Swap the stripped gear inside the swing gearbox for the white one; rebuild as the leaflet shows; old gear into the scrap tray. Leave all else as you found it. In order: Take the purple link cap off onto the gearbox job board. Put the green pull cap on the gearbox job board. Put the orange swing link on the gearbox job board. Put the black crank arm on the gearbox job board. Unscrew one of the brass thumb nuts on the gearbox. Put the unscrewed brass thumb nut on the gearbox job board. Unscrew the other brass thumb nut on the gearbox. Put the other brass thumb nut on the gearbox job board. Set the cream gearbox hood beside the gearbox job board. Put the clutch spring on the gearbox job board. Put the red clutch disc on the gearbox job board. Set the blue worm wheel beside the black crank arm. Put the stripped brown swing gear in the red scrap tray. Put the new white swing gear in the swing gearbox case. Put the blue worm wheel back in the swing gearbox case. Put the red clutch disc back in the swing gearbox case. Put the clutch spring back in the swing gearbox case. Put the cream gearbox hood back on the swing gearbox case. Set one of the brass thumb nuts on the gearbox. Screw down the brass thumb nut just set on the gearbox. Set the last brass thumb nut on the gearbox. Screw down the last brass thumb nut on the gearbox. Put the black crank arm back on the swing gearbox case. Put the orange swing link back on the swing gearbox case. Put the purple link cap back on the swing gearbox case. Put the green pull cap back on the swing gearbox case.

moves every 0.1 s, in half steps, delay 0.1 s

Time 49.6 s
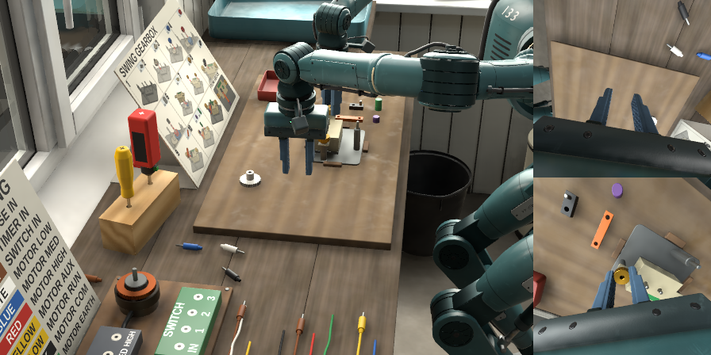C532 R532723678500600500552500414022e575660738 L510705589500600500402500518032e565637541

hold
R500500500500500500510
R500500500500500500509
hold
hold
R500500500500508500500
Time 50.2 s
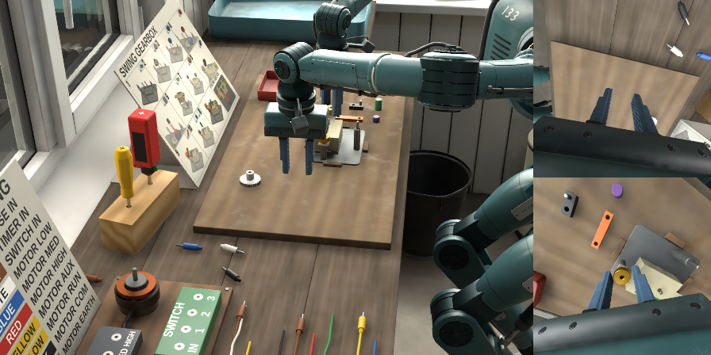C532 R532723678500600500552500414031e575660738 L510705589500600500402500518032e565637541

R500500500500546500500
R500500500500590500500e498500501
R500500500500612500500
R500500500500616500500e498498501
R500500500500616500500
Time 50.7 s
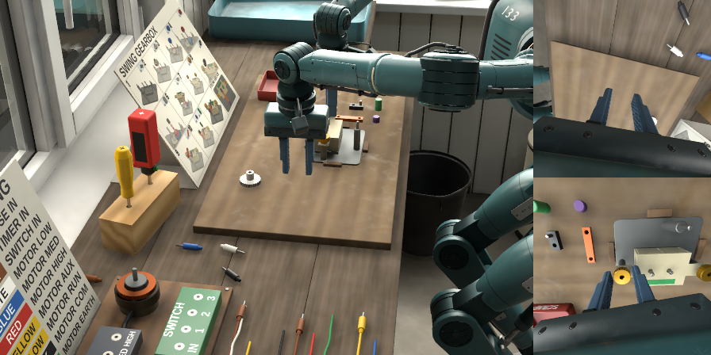C532 R532723678500600500490500400031e575660738 L510705589500600500402500518032e565637541

R500500500500616500500e498498501
R500500500499616498500
R500500500499616498500e498498501
R500500500500618500500
R500500500500616500500
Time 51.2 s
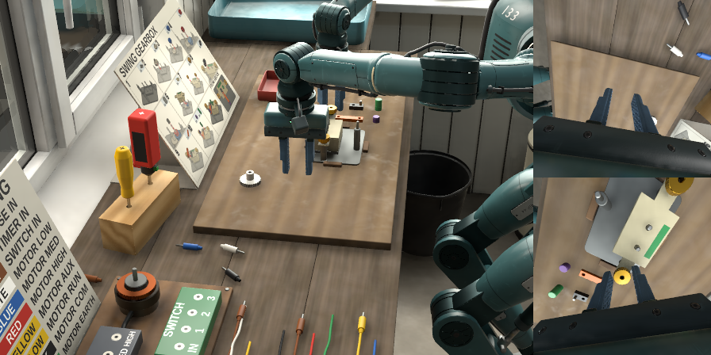C532 R532723678500600500408500460031e575660739 L510705589500600500402500518032e565637541

R500500500500616500500e497500500
R500500500502616499500
R500500500499616498500e497498500
R500500500499616498500
R500500500500616500500
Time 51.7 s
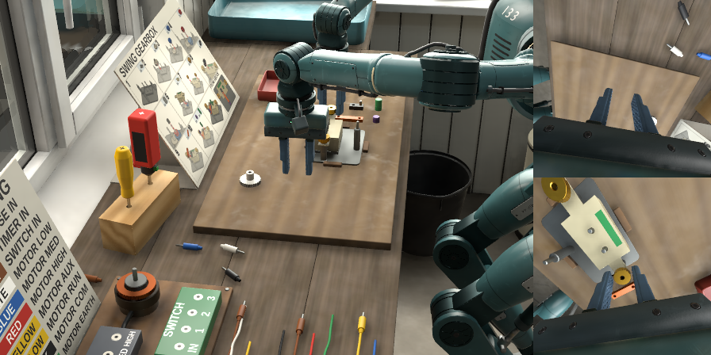C532 R532723678500600500420500560031e575660738 L510705589500600500402500518032e565637541

R500500500500616500500e497498500
R500500500500616500500
R500500500500616500500
R500502500499616498500e499498498
R500500500499616498500
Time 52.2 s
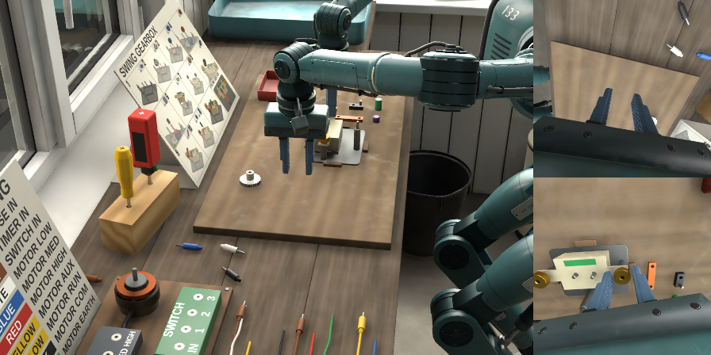C532 R532723678500600500513500599031e575660738 L510705589500600500402500518032e565637541

R500498500500616500500
R500500500500616500500e500500500 Le501500502
R500500500500616500500
R500500500500616500500
R500500500500616500500e497500500
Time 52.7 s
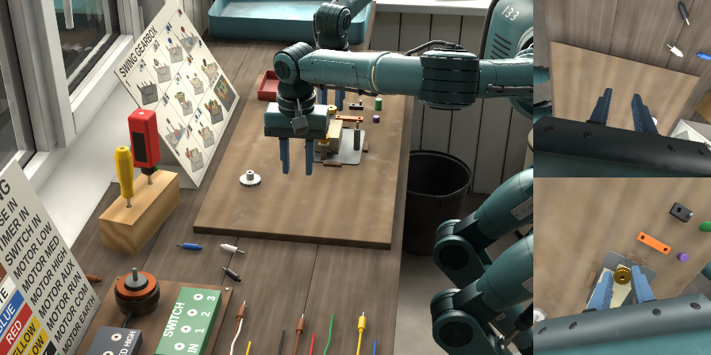C532 R532723678500600500593500538031e575660738 L510705589500600500402500518032e565637541

R500500500500610500469
R500500500500570500500
R500500500500526500500
R500500500
R500500500500492500500
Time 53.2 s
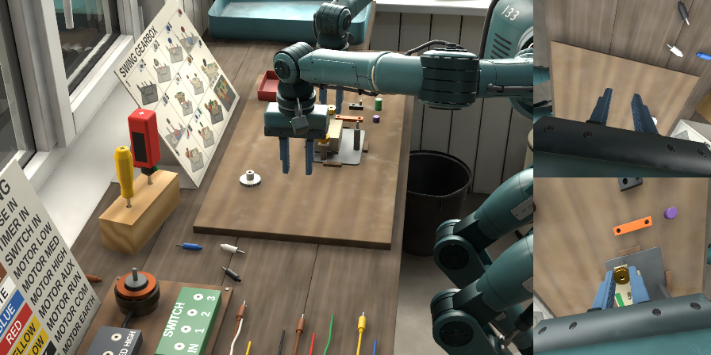C532 R532723678500600500597500476022e575660738 L510705589500600500402500518032e565637541

R500500500500452500500e498496501
R500500500500410500500
R500500500500388500500
R500500500500384500500e500498503
R500500500500384500500
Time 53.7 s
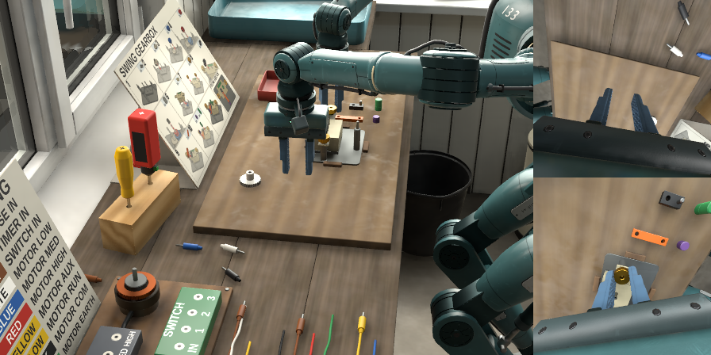C532 R532723678500600500592500539022e575660738 L510705589500600500402500518032e565636541

R500500500500384500500
R500500500500384500500e500498503
R500500500500384500500
R500500500500384500500
R500500500500384500500e498500501
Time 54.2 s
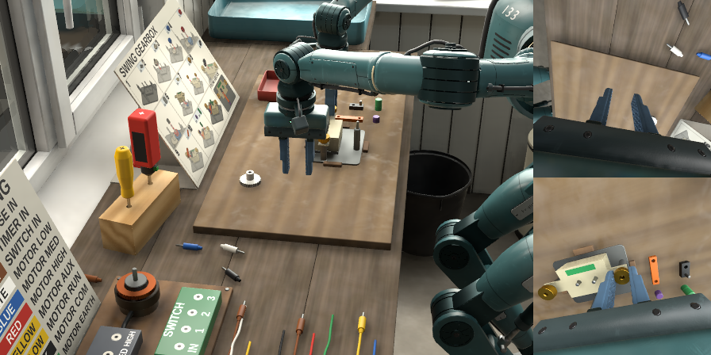C532 R532722678500600500512500599022e575660738 L510705589500600500402500518032e565636541

R500500500500384500500
R500500500500384500500
R500500500498384501500e498500501
R500500500498384501500
R500500500500384500500e498498501
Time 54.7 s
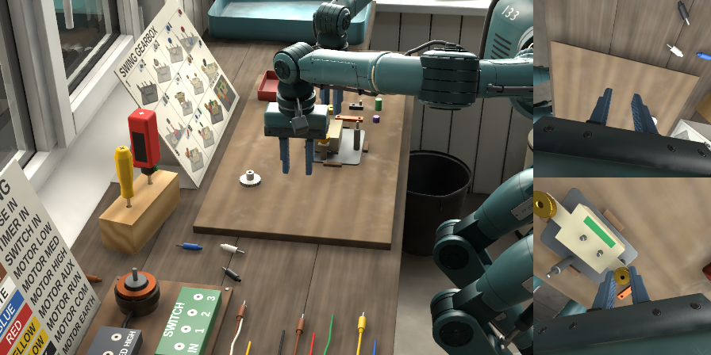C532 R532722678500600500426500567022e575660738 L510705589500600500402500518032e565637541

R500500500500384500500
R500500500500382500500e498498501
R500500500498384501500
R500500500498384501500
R500500500500384500500e498498501
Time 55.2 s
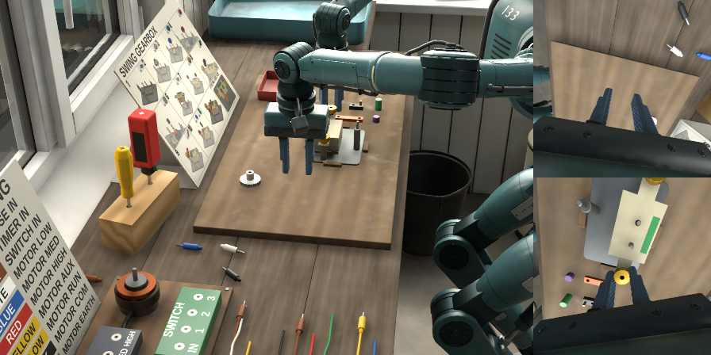C532 R532722678500600500409500459022e575660738 L510705589500600500402500518032e565637541

R500500500500384500500
R500500500498382501500
R500500500498384501500e500498503
R500500500498384501500
R500500500498384501500
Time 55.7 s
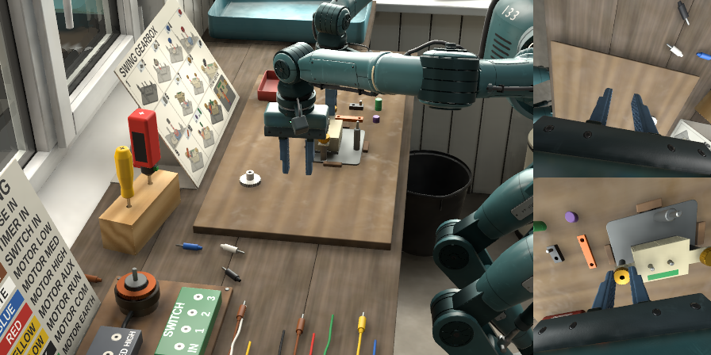C532 R532722678501600500491500400022e575660738 L510705589500600500402500518032e565637541

R500500500498390501500e500500503
R500500500498430501500
hold
R500500500500496500500
hold
